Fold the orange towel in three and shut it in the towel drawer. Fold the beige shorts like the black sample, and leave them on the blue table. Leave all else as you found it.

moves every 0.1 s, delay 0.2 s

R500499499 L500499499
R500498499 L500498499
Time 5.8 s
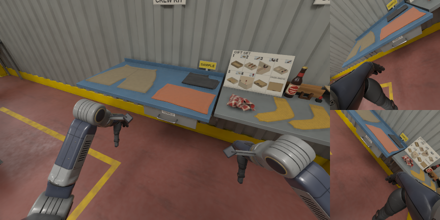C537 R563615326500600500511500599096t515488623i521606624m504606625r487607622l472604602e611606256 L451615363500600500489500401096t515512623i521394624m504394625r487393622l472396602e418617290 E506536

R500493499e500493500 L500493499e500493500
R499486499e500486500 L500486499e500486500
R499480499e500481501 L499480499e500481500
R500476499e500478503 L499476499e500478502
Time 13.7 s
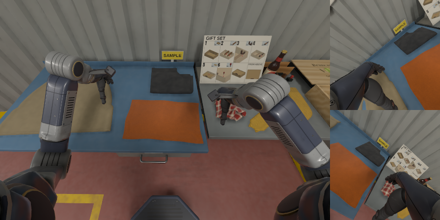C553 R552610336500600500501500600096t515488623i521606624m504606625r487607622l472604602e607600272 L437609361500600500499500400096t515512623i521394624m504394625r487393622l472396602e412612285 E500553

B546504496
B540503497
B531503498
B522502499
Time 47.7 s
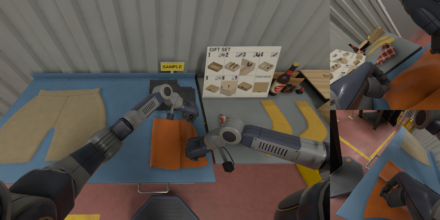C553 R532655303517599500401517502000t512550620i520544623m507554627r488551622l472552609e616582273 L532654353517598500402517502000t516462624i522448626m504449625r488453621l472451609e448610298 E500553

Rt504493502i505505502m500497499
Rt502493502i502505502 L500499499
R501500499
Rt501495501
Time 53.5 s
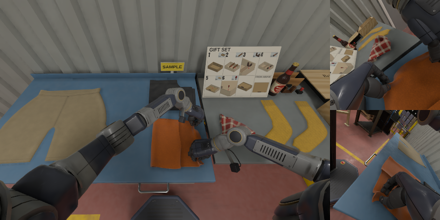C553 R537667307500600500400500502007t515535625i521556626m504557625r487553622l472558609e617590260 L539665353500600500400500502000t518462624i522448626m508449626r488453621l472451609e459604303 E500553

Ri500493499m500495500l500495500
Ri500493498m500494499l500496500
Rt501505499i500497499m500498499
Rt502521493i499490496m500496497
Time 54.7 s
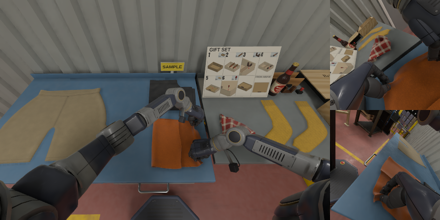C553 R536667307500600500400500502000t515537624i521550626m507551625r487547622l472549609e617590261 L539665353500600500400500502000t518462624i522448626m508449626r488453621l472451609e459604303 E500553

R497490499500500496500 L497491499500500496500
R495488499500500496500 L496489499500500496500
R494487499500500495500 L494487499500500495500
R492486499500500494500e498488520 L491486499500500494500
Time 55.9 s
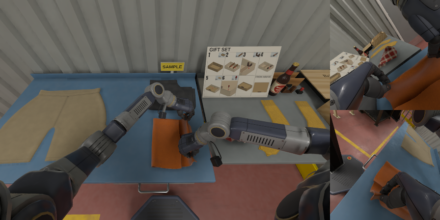C553 R525652306524597500403524502000t515537625i521550626m507551625r487547622l472549609e611580283 L527651354525597500403525502000t518461624i522447626m508449626r488453621l472451609e444612297 E500553

L495498499
hold
R501500499500500500500
hold
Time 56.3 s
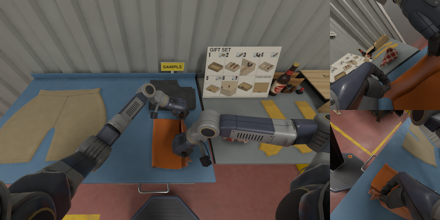C553 R521651306530596500404530502000t515537625i521550626m507551625r487547622l472549609e605580291 L522650354530595500405530502000t518461624i522447626m508449626r488453621l472451609e440614293 E500553

hold
hold
R487499498500500495500 L486500499500500494500
R476500497500500490500 L474501499500500489500
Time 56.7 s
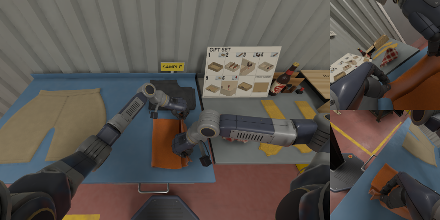C553 R521651306530596500405530502000t515537625i521550626m507551625r487547622l472549609e605580291 L522650354530595500405530502000t518461624i522447626m508449626r488453621l472451609e440614294 E500553

R472502497500500489500 L471503500500500489500
R475504498500500490500e460500528 L474505501500500491500
R481506498500500491500e464499522 L479508500500500492500
R485508498500500492500e468500517 L483510499499500492500
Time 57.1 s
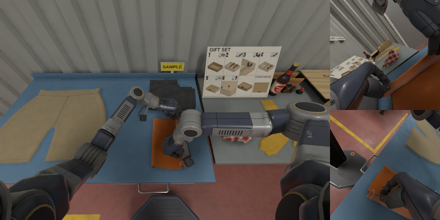C553 R513651305542591500409542502000t515537625i521550626m507551625r487547622l472549609e593580302 L513650354542591500409542502000t518461624i522447626m508449626r488453621l472451609e437618289 E500553

R487510498500500493500 L486511499500500493500
R489511498500500494500 L488511499500500494500
R492511498501500494500 L491511499500500494500
R494510498501499495500 L493511499500500494500
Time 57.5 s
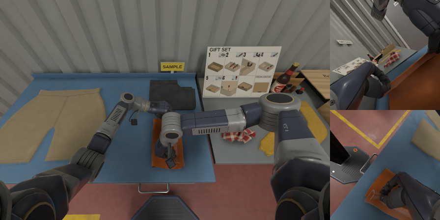C553 R506655305552585499415552502000t515537625i521550626m507551625r487547622l472549609e578581310 L506655354552585500415552502000t518461624i522447626m508449626r488453621l472451609e435619286 E500553

R496510498500500496500 L496510499500500495500
R498509499500500496500 L498508499500500496500
R499507499500500497500 L499506500500500497500
R500505499500500498500 L500505500500500498500
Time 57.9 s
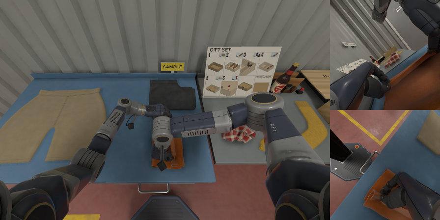C553 R504659305559581500419559502000t515537625i521550626m507551625r487547622l472549609e571583312 L504659354560580500420560502000t518461624i522447626m508449626r488453621l472451609e436620286 E500553

R500503499 L500503499
hold
hold
hold
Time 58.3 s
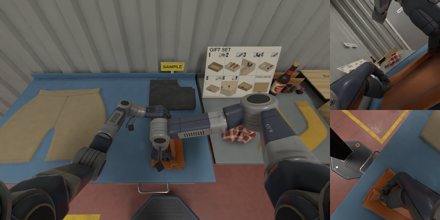C553 R504661305561579500421561502000t515537625i521550626m507551625r487547622l472549609e568584312 L503661355562579500421562502000t518461624i522447626m508449626r488453621l472451609e437619287 E500553

R498499498 L499499499
R495499497 L497499499
R492500497500500499500 L496499498
R491500496 L496499498
R492499496 L496500499
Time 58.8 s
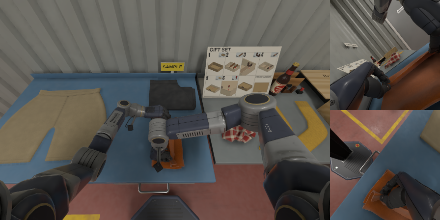C553 R503661304561579500421561502000t515537625i521550626m507551625r487547622l472549609e567584313 L503661355562579500421561502000t518461624i522447626m508449626r488453621l472451609e436619286 E500553

R494499497 L497500499
hold
hold
hold
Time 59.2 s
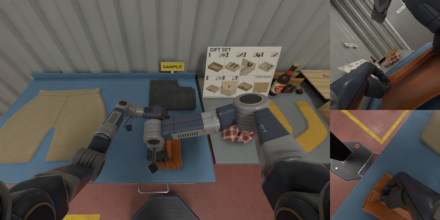C553 R499661304562579500421562502000t515537625i521550626m507551625r487547622l472549609e563584313 L501661354562579500421562502000t518461624i522447626m508449626r488453621l472451609e436619286 E500553

hold
R500499498t505537480i498481490m498491495r500502500l500502500 L500498500t503465481i497522490m497510494r500498501l500498501
R499499498t503518492i499500499m498502498r500508500l499508501 L499498500t500484492i498506496m496499497r499488501l498490501
R499498498t501493499i500515500m498512500r499518500l499518501 L498498499t498508499i499488499m497485499r499479501l499479501
R498497498t501484500i500519500m500516500r500519500l500520500 L498497499t498518500i500482499m498483500r500478500l501478500
R498497499t501479501i500520499m500518501r501513500l501513499 L498497499t498522502i500481499m499482501r501486499l502486499
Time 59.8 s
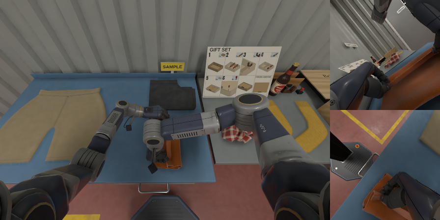C553 R499661304562579500421562502000t514538624i521552626m504552625r487550622l472552610e562584313 L501661354562579500421562502000t517461624i521446627m506448625r487450622l472448610e436619286 E500553

R498497500t500486501i500511500r501510500l501508499 L498497499t499514501i500489499r501493499l502493499
R497497500t500496500m500506500l501505499 L497496499t500504500i500497500m500496500
R497497499i500499500m500501500 L497496499
R497497499 L498497498t500499500
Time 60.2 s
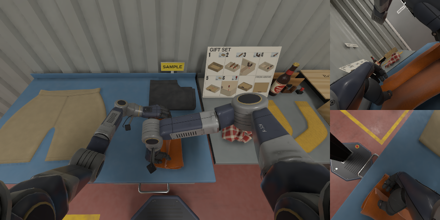C553 R498660303562579500421562502037t515521624i521573625m504572625r488569622l472571609e562584313 L500660354562579500421562502037t515480624i521427625m504428625r488429622l472427610e435620286 E500553

R497496499l500501500 L498497498i500501500
R498497499 L498496498
R499498499e498496502 L498496499
R499498500 L498498499
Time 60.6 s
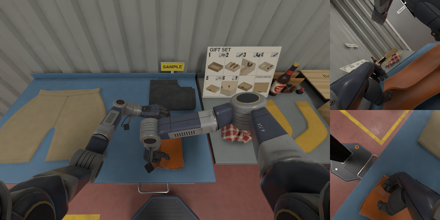C553 R497659303562579500421562502037t515521624i521572625m504573625r488573622l473575609e560584314 L499659354562579500421562501037t515479624i521427625m504427625r488427622l473425610e435620285 E500553

R499498500
L500499499
hold
hold
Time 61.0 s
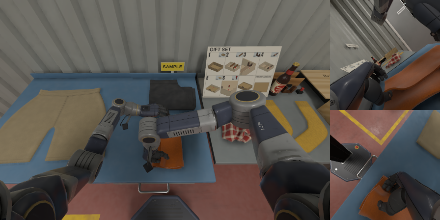C553 R496658304562579500421562502037t515521624i521572625m504573625r488573622l472575609e560582314 L498658354562579500421562502036t515479624i521428625m504427625r488427622l473425610e434620285 E500553

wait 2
L501499499
R501500498
hold
R501499499
hold
Rt500498500i500502500m500502500r500502500l500502500
R498498499 L499498499
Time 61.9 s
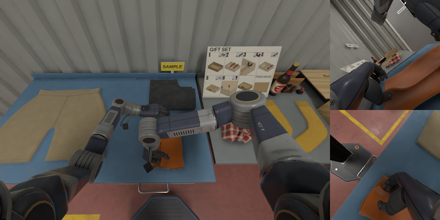C553 R496658303562579500421562502037t515521624i521572625m504573625r488573622l472575609e560582314 L498658354562579500421562502036t515479624i521428625m504427625r488427622l473425610e434620285 E500553

R495497499500500501500m500501500 L498497499
R494496499 L496496499
R493495499 L495495498
R492494499500500501500 L495495498500500501500
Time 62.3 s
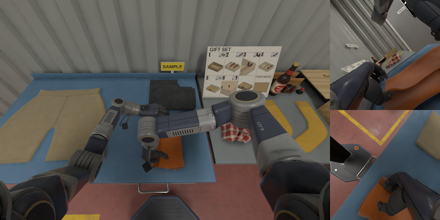C553 R495657303561579500421561502040t515519624i521574625m504574625r488575622l472577609e559582314 L497657354562579500421562502036t515479624i521428625m504427625r488427622l473425610e434620285 E500553

R491494499 L494495498
R492493499500500501500 L493494498500500501500
R493492499501500501500 L493493498500500501500
R495491499501501502500 L492493499e493497501
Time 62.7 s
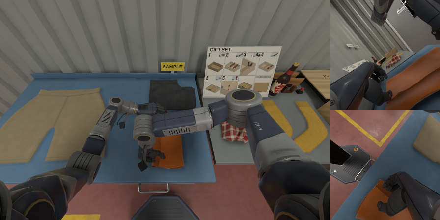C553 R491654303560580499420560502040t515519624i521574625m504574625r488575622l472577609e556582315 L494655354561580500420561501036t515479624i521428625m504427625r488427622l473425610e432620284 E500553

R497491499501502503500 L491493499500500501500
R501490500503505504500 L490492498500500502500
R504488500505507505500 L490492497500500503500
R508486500507509506500 L489491498500499504500
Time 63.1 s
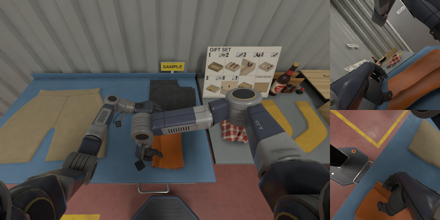C553 R489651303557582499418557505040t515519624i521574625m504574625r488575622l472577609e556581315 L490653354559580500420559501036t515479624i521428625m504427625r488427622l473425610e430620283 E500553

R511485500507510507500e521492499 L488491498500499505500
R513484501507510507500 L488490497499499506500
R516484502507511506500 L487490497499498506500
R518484502508511506500 L486491497500498506500
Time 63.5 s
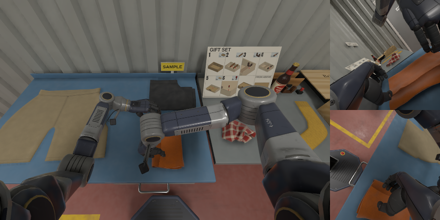C553 R492645304549587500415548522040t515519624i521574625m504574625r488575622l472577609e564579315 L485649354554584500416554500036t515479624i521428625m504427625r488427622l473425610e428620282 E500553

R519484503508511507500 L486491497500499506500
R521486503508511507500 L486490496499498506500
R522489504508512507500 L486489496499498506500
R521492504508512507500 L485490496499498506500
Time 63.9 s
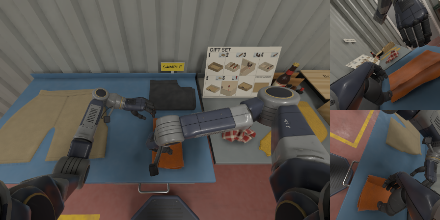C553 R499639306540592503416535541040t515519624i521574625m504574625r488575622l472577609e576577312 L478646353546589501411546498036t515479624i521428625m504427625r488427622l473425610e425620280 E500553

R520494504508512508500e528502484 L485490496499498507500
R519497504508513508500e527504483 L485490495499499507500
R518499505507514508500 L484490496500499507500
R518500506506514508500 L484490495500498506500
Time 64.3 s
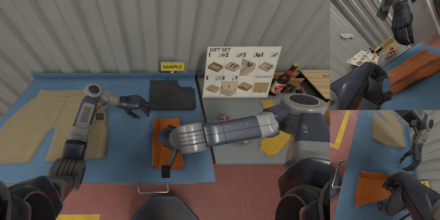C553 R508636308530595508422519560040t515519624i521574625m504574625r488575622l472577609e589577306 L471642351537593501407537494036t515479624i521428625m504427625r488427622l473425610e422620279 E500553

R518500507506514508500 L484491495499498506500
R518500508507515507500 L485491495499498506500
R518500509507515507500 L484491495500498506500
R518501509506514507500 L484491495499499506500
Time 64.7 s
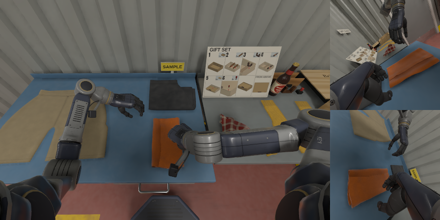C553 R515636312520597512436503576040t515519624i521574625m504574625r488575622l472577609e600582296 L464638350528596501404528491036t515479624i521428625m504427625r488427622l473425610e419619278 E500553

R517501510506513507500 L485492495499499506500e490494501
R517502510506513507500 L486492494499498506500
R517502510505512507500 L486493494500498506500
R516502510505512507500e511504479 L486493495500499505500
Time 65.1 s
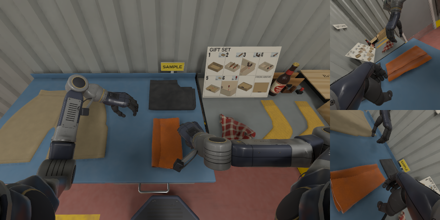C553 R523636317512598518454489588040t515519624i521574625m504574625r488575622l472577609e607586285 L456634348519598501403519489036t515479624i521428625m504427625r488427622l473425610e416618278 E500553

R515503510505512506500 L486493495499499505500
R515503511505511506500 L487494495499499505500
R514503510505510506500 L488495495500499504500
R513503509505509505500 L489495496500499504500
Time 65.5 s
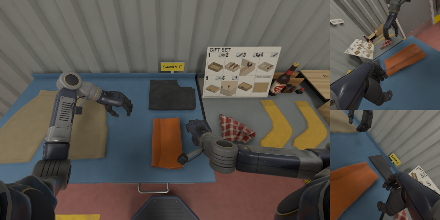C553 R530637322506597524472479594040t515519624i521574625m504574625r488575622l472577609e612589276 L450632346511599501402511486036t515479624i521428625m504427625r488427622l473425610e413616277 E500553

R512503508504509504500 L490494495499499504500
R510504507503508504500 L491495496499499504500
R509503507503507504500 L491496497500499503500
R509503507503506503500 L492497496500499503500
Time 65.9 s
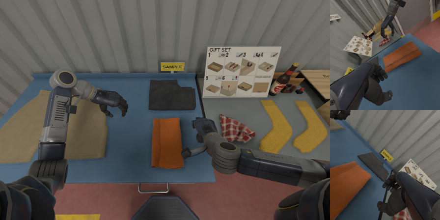C553 R535639326503596529487471595040t515519624i521574625m504574625r488575622l472577609e614592268 L445630345505600500401505484036t515479624i521428625m504427625r488427622l473425610e411615277 E500553

R508502505503505503500 L493497496
R506502504502504503500 L495497497500499502500
R505502503502504502500 L496498498
R503501502 L498499498
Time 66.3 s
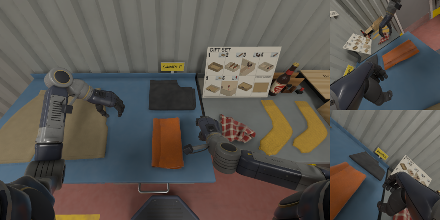C553 R539640330500594533498467594040t515519624i521574625m504574625r488575622l472577609e614595262 L441628343501600500402501483036t515479624i521428625m504427625r488427622l473425610e409615277 E500553

R501500500
hold
hold
R496499499499500500500t500492500i500509500m500509500r500509500l500507500 L500499499
R490500499498500500500t500483500i500517500m500517500r500515500l501514500
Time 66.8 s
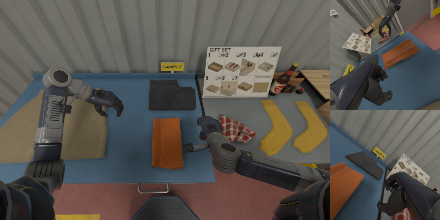C553 R540641330500594535500465594040t515519624i521574625m504574625r488575622l472577609e614596261 L441628343500600500402500483036t515479624i521428625m504427625r488427622l473425610e409615277 E500553

R486501499497500500500t500476500i500523500m500522500r500518500l500519497
R483502500496500500500t500479500i500519500m500522500r500520499l500516495e487510517
R480502500496500500500t500486499l500510495e484512520
R478503500495500500500i500506499r500510499l500507496
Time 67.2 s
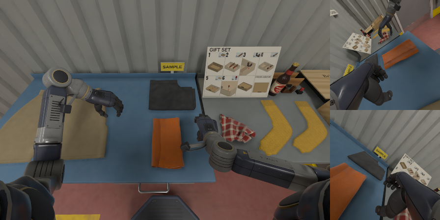C553 R536641330500595532500468595072t515504625i521591626m504590625r487589622l473591608e611598264 L441628343500600500402500483036t515479624i521428625m504427625r488427622l473425610e409615277 E500553

R475504500495500500500
R473505500494500500500l499504498
R472506500493500500500
R472507501493500500500e471513519
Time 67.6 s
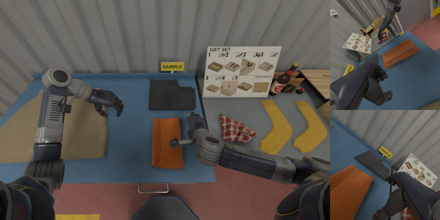C553 R526642331500597525500475597096t515490624i521604625m504604625r487604621l473600605e603604273 L441628343500600500402500483036t515479624i521428625m504427625r488427622l473425610e409614277 E500553

R472509501493500500500e471510519
R472510500493500500500e471509517
R472510500493500500500e472507515
R473510500493500501500e473505514
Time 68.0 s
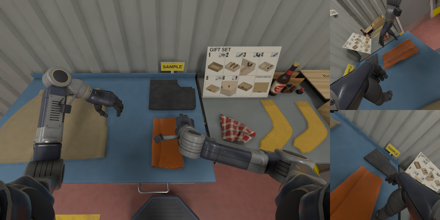C553 R514646331500599514500486599096t515490624i521604625m504604625r487605621l472603603e591610281 L441628343500600500402500483036t515479624i521428625m504427625r488427622l473425610e409614277 E500553

R474511500493500501500e475503513
R476512500495500500500
R477513500
R478514499
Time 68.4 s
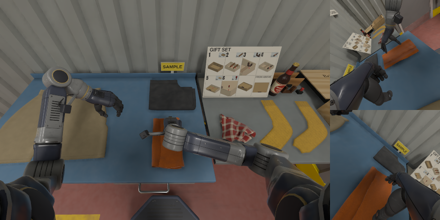C553 R502651331500600502500498600096t515490624i521604625m504604625r487605621l472603603e578613287 L441628343500600500402500483036t515479624i521428625m504427625r488427622l473425610e409614277 E500553

R481514499
R486514499
R493514499
R498513499e499501500
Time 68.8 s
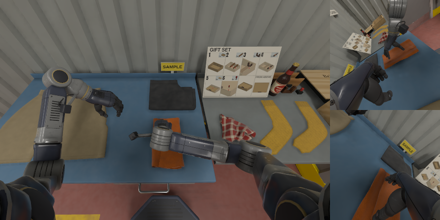C553 R492657331501600500500500600096t515490624i521604625m504604625r487605621l472603603e569614290 L441628343500600500402501483036t515479624i521428625m504427625r488427622l473425610e409615277 E500553

R500511499
R500509499
R500508499
R500506499
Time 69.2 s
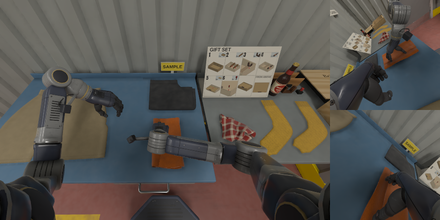C553 R490663331500600501500499600096t515490624i521604625m504604625r487605621l472603603e568615290 L441628343501600500402501483036t515479624i521428625m504427625r488427622l473425610e409614277 E500553

R500503499
R498501499
R496500499
R495500499
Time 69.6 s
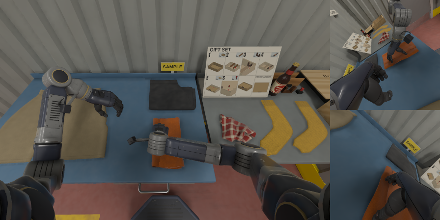C553 R490666331500600501500499600096t515490624i521604625m504605625r487605621l472603603e567616289 L441628343501600500402501483036t515479624i521428625m504427625r488427622l473425610e409614277 E500553

R494500499
R493500499
R493500499r500500501
R493499499
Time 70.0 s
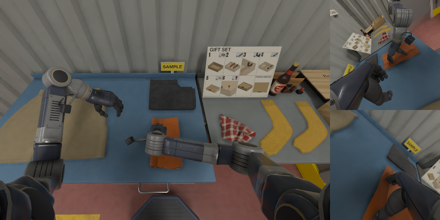C553 R487666331500600501500499600096t515490624i521604625m504605625r487605621l472603603e565616290 L441628343501600500402501483036t515479624i521428625m504427625r488427622l473425610e409614277 E500553

R494499499t501500500m500499500
R495500499
R496500500
R497500499
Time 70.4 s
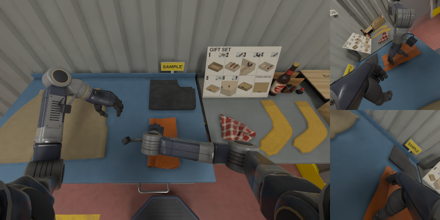C553 R484666331500600501500499600096t515490624i521604625m504605625r487605622l472603603e562615291 L441628343501600500402501483036t515479624i521428625m504427625r488427622l473425610e409614277 E500553

hold
Rr501500499
hold
hold
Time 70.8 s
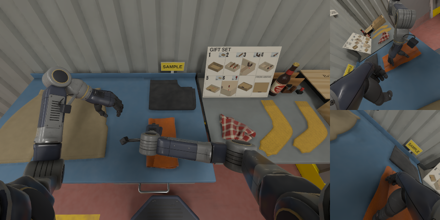C553 R482666331500600501500499600096t515490623i521604625m504604625r488605622l472603603e561615291 L441628343501600500402501483036t515479624i521428625m504427625r488427622l473425610e409614277 E500553

R501496499t500511501i500492501m500491500r500492500l500494503
R501492499t500515501i500488501m500488500r499487500l500491504
R501488500t500514500i500488500m500488500r499487500l500492504
R502486500t500511500i500490499m500488500r500487500l500494503e501494506
R503484499t500513500i500490500m500488500r500487500l501489502
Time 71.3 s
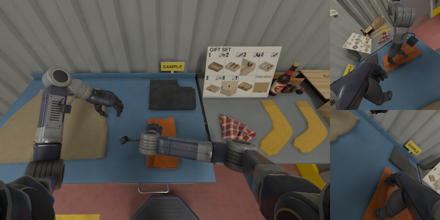C553 R483664331500600501500499600078t515502625i521594626m504595625r487595621l472596606e561615292 L441628343501600500402501483036t515479624i521428625m504427625r488427622l473425610e409614277 E500553

R504483499t500513500i500488500m500488500r500487500
R506483499502500500500t500505500i500488500m500489500r500494500l500487500
R509484498505500500500t500503500i500495500m500495500r500495500l500495500
R514484497508500500500t500502500i500496500m500496500r500497500l500495500
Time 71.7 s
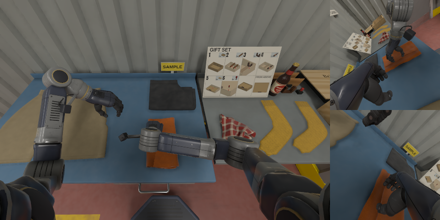C553 R484656331500600502500498600047t515517624i521578625m504578625r487578621l473582609e562613293 L441628343501600500402501483036t515479624i521428625m504427625r488427622l473425610e409615276 E500553

R520484497509500500500r500497500e519499495
R527485498508500500500t500506499i500495499m500497499l500498500e526499493
R532486498508500500500t501520496i500488498m500494499e531499489
R537488498508500500500t499500500i500501500m500500501e536497486
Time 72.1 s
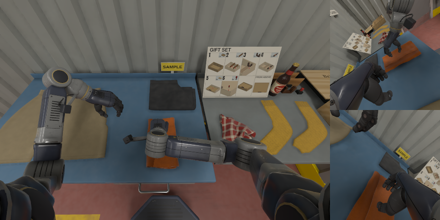C553 R491650331500599513500487599042t515518624i521575625m504575625r487575621l473578609e568613292 L441628343501600500402501483036t515479624i521428625m504427625r488427622l473425610e409615277 E500553

R539490498508500500500t500495501i500504501m500502501e539493485
R540492498507500500500e540489484
R539493497507500500500e539486483
R536495497506500500500e536484484
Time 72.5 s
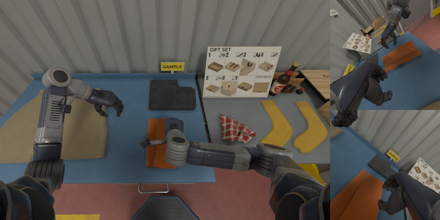C553 R506645331499597525500475597037t515522624i521573625m504574626r487575621l473577609e583612286 L441628343501600500402501483036t515479624i521428625m504427625r488427622l473425610e409615277 E500553

R533497498504500499500t500499500e531483485
R527498498503500499500e524484488
R520499498503500500500
R510499499
